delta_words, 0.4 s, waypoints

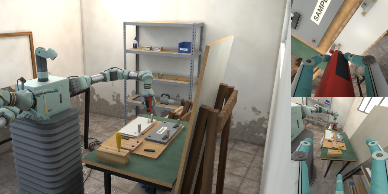R -455 397 1212, 61 29 74, 73 17 -67, 142, tips 0 -82 147, 71 41 147, -71 41 147. L 27 691 2009, 3 100 0, -75 2 -66, 39, tips 0 22 145, 19 -24 144, -30 -7 145. Base. Camera 859, 0 29 96, 100 -1 0

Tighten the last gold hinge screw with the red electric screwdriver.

R right 1 away 1 tipaway 0 L up 2 away 2 ccw 13 close 15t498486494i476528482m544497479 B500500500
